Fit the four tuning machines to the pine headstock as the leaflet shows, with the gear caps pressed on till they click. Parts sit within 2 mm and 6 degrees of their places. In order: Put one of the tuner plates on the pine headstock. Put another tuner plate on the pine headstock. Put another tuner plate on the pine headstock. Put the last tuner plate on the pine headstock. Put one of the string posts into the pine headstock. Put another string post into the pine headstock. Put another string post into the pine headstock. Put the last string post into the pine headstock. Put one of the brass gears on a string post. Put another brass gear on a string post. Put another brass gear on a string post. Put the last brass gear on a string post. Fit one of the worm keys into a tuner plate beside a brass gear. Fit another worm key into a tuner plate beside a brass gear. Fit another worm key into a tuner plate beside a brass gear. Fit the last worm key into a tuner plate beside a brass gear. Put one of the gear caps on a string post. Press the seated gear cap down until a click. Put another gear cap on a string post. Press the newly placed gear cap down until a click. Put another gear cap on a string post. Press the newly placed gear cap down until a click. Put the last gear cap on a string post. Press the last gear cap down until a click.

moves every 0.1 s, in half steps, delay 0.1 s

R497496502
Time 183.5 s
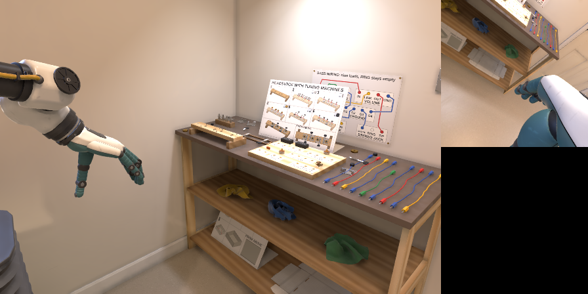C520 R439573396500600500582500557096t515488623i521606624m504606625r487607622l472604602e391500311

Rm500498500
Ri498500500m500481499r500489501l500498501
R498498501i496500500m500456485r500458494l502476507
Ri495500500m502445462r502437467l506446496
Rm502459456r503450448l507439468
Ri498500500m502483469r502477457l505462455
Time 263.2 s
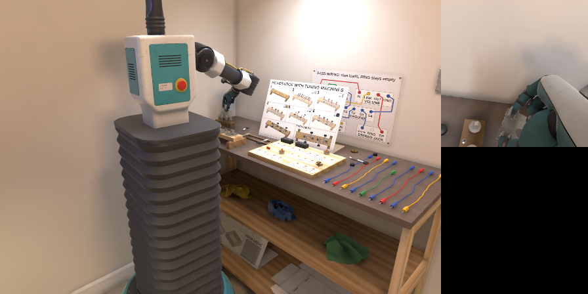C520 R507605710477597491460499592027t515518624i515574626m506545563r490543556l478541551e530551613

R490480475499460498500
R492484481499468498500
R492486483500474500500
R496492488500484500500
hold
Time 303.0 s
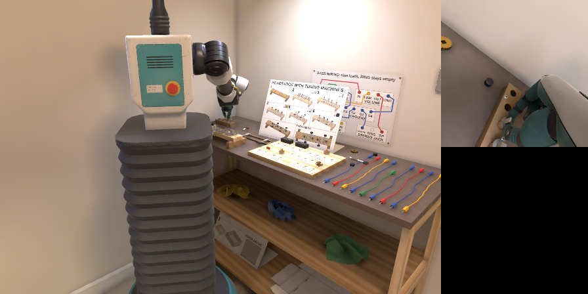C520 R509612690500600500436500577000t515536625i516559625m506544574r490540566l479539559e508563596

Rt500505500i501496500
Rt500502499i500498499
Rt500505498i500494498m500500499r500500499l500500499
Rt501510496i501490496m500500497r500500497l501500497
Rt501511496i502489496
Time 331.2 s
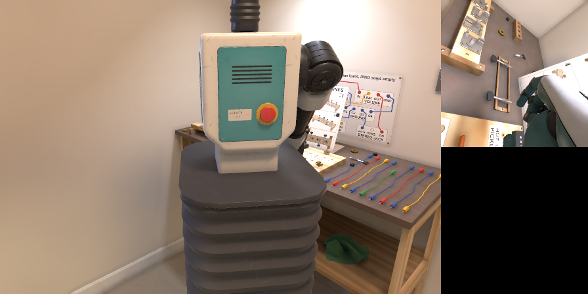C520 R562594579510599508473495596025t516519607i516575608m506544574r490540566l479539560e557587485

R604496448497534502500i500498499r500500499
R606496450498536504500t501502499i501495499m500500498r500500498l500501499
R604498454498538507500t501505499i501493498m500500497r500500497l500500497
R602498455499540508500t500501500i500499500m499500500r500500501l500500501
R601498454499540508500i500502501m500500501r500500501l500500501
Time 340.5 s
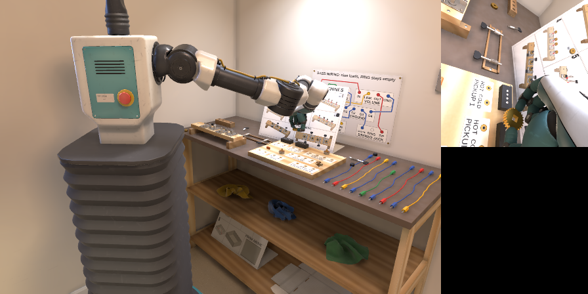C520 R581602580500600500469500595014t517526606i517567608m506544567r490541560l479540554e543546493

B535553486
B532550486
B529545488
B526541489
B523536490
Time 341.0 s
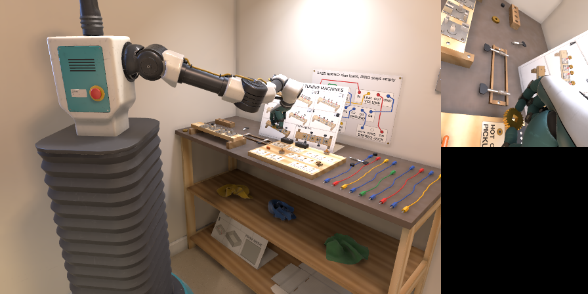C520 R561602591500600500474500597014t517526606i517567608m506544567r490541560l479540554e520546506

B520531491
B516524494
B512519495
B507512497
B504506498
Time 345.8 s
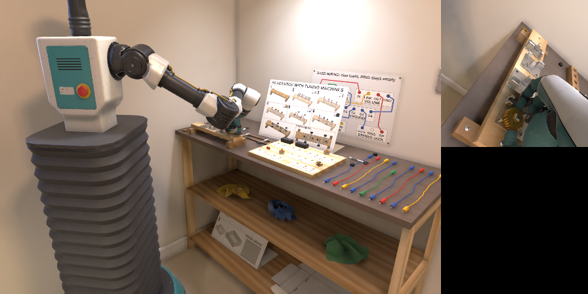C520 R514615606500600500434499576021t517521607i517571608m506544567r490541560l478540554e500564517

Rt500500499m500500505r500498503
Rm500500506r500498503
Rr500499503l500500502
Rm500500503
Rr500500502l500500502
Rr500500502
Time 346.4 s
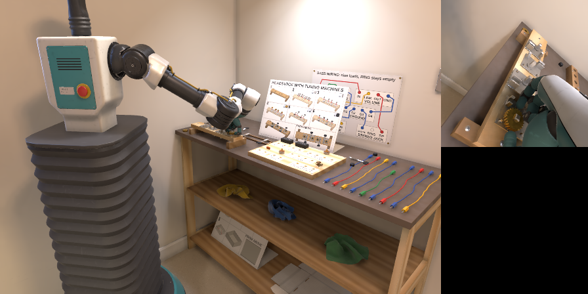C520 R514614606500600500434499576022t517521606i517572608m506544574r490540565l478540558e500564517

Rl501499502
R496480501i499501499l501499502
R492452503
R474440523500510500500i500501500
R444456549498524501500
R419482571500536503500
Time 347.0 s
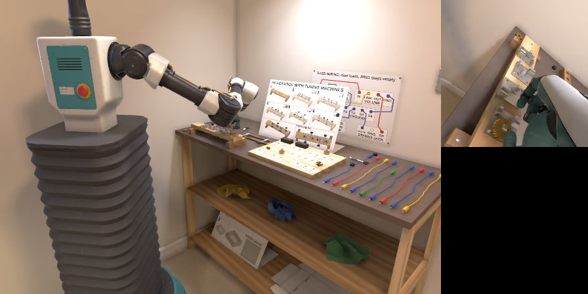C520 R509606611500600500440500580022t517521606i517573608m506544574r490540566l479539560e500563518

R411500580500538503500
R409508582498538501500
R409508579498536501500
R405502577500532500500
R403494574502526499500
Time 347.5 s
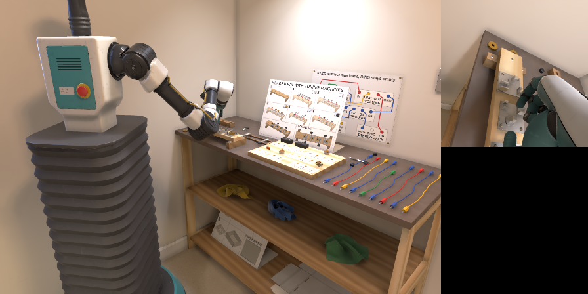C520 R486607631497600500469500595022t517521606i517573608m506544574r490540566l479539560e475584537

R402494572500524497500
R404498573499526496500
R410506576499530496500
R412514579500536497500
R416524581500538497500
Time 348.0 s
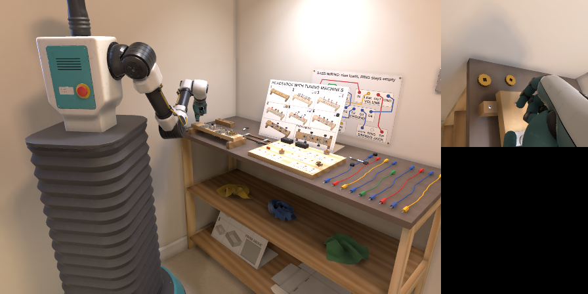C520 R463608651498600500494500600022t517521606i517573608m506544574r490540566l479539560e442587557

R419532579500540497500
R431540567502534496500
R453546544502522496500
R477540523500512497500
R493522508
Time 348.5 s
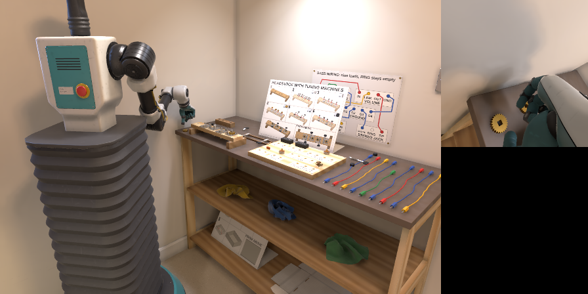C520 R449618666500600499518501598022t517521606i517573608m506544574r490540566l479539560e425582566

hold
hold
hold
R499516496502506499500
R501532494503512500500
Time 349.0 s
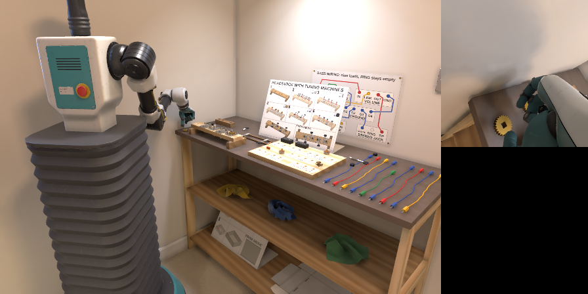C520 R449620666500600500520500598022t517521606i517573608m506544574r490540566l479539560e425582566

R501540494502510499500
R502530499502506499500
R499524498500502500500
R499516498
R499506498
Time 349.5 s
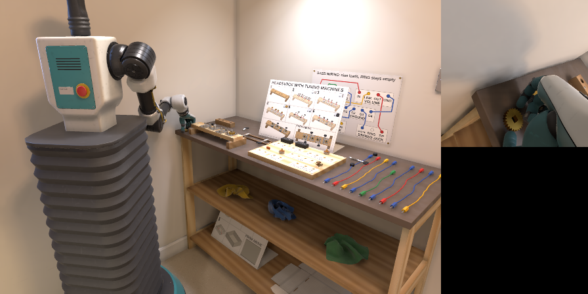C520 R449629665500600501525499597022t517521606i517573607m506544574r490540566l479539560e425583564

hold
Rt500505500i500495500
hold
hold
Ri500496500
Ri500496501
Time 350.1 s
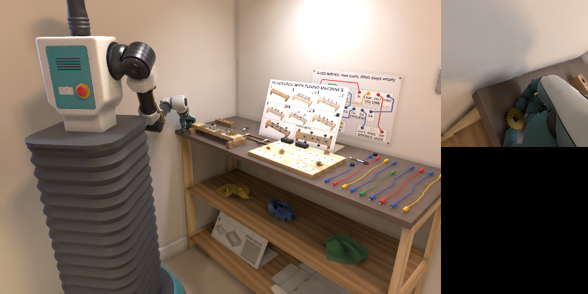C520 R449629665500600501525499597015t517525606i517567607m506544574r490540566l479539560e425583564

Rt500498500i500500501
Rt500500499i500499499m500500499r500501499l500500499
Rt500503499i500497499m500500497r500500497l500500497
Rl501500497
Rt501504499i501496499m500500497r500500497
Rt501504499i501495499m500500497r500500497l501501498
Rm500500497r500500497l500500498
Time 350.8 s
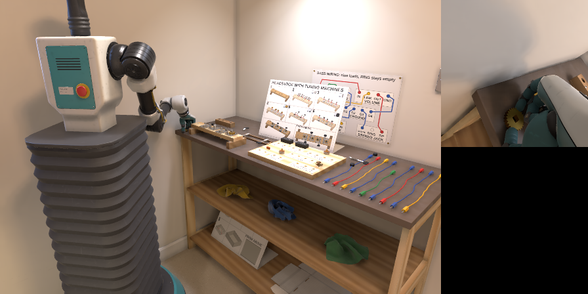C520 R449629665500600501525499597014t517526606i518567607m506544570r491540562l479540556e425583564

Rm500500497r500500497l500500498
Rm500500497r500500497l500500498
R498484497
R499454493t500503499m500500497r499501498l500501498
R508422481501502502500
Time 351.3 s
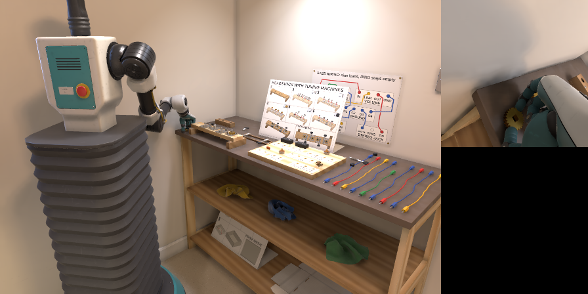C520 R449626665500600500525500597014t518526606i518567608m506544566r490540559l479540553e425583564

R520404461501504504500
R537406440502506506500m500501498r500501499l500501499
R551418429502508506500
R568440424501508504500
R582462426498506501500r500501499
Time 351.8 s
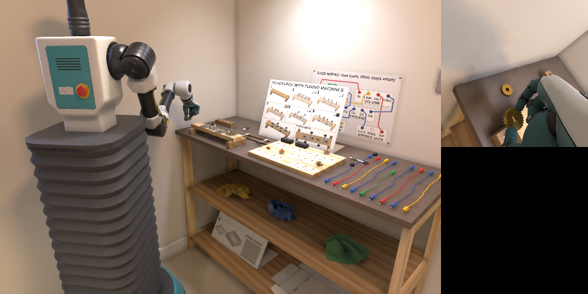C520 R460606651496600503530498595014t518526606i518567608m506545563r490541557l478541552e431588557

R592484430497504500500
R598496433498504497500
R599498438
R598490441498502494500
R584492452
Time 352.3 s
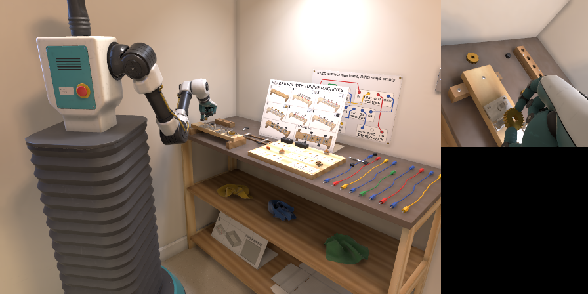C520 R485604635498600501533499595014t518526606i518567608m506545563r490542556l478542551e456591543

R555510470498502497500
R526520485
R506514495499500498500
hold
R497496500
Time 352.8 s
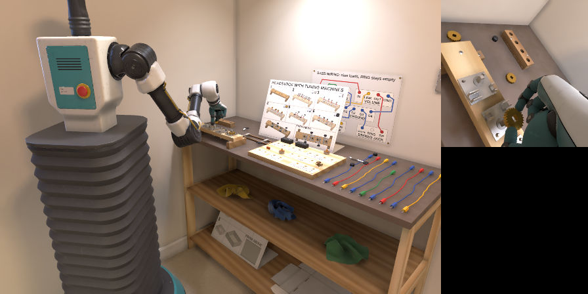C520 R493607631500600500533500594014t518526606i518567608m506545563r490542556l478542551e464590537

hold
hold
R499506498
R500514500499500498500
R499518498
R497512500
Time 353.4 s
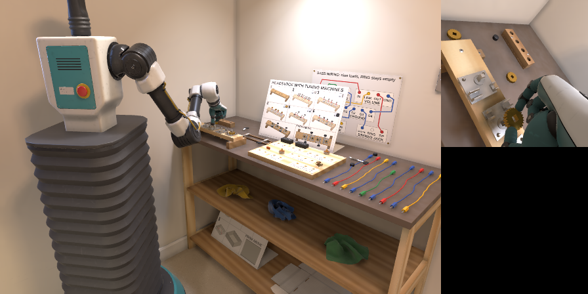C520 R493609631500600500533500594014t518526606i518567608m506545563r490542556l478542551e463590537

R497510500
R497508500
hold
R499500498
hold
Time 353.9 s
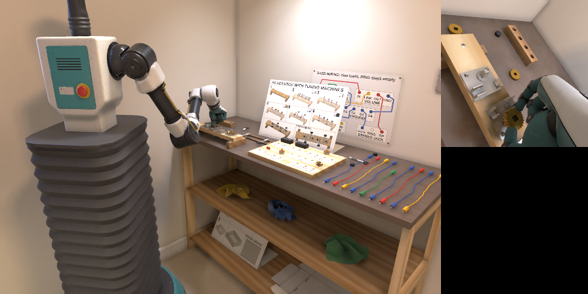C520 R493612631501600500533500594014t518526606i518567608m506545563r490542556l478542551e463591536

hold
hold
Rt499502499i500497499
Rt500499500i500499500
Rt500498500i500502500
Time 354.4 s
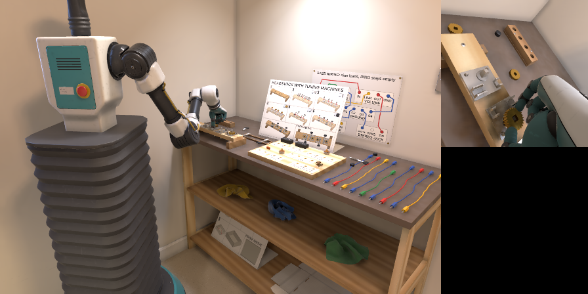C520 R493612631501600500533500594014t517526606i517567608m506545563r490542556l478542551e463591536

Rt500495501i500504500
Rt500495501i500505500
Rt499497500m500499502r500499502l500499501
Ri499502500m500499505r500499504
Rl500499502
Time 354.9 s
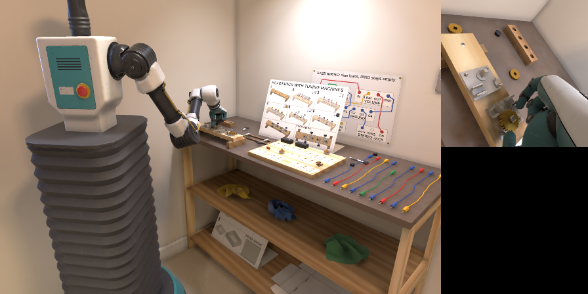C520 R493612631501600500533500594022t517521607i517572608m506544565r490541558l478541552e463591536

hold
Rm500500504r500500502l501498503
Rm500500505r500500503l501498503
Rr500500503
Rl500500502
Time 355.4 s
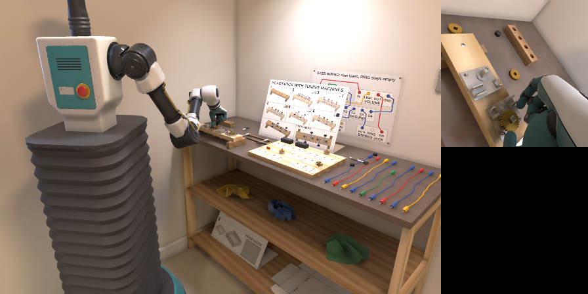C520 R493612631501600500533500594022t517521607i517572608m506544572r490541563l479538556e463591536

R497492500i500501500m500500501r500500502
R497470502m500500501r500500502l500500502
R500448510m500500501
R512456544500504500500m500500501r500500501
R523482581500510500500m500500501l500501501
R528512603500512500500
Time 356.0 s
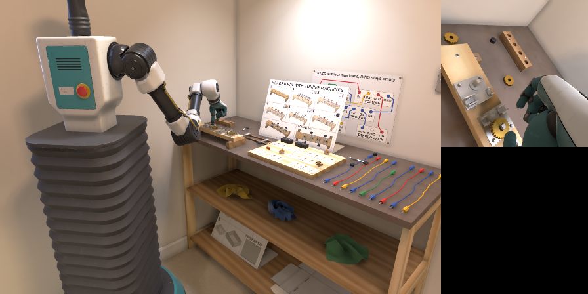C520 R495605636500600500535500594022t517521607i517573608m506544574r490541565l479538558e462587547

R529528602500512500500
R527538593502512499500
R524540585503512498500
R517542563503510498500
R509544541
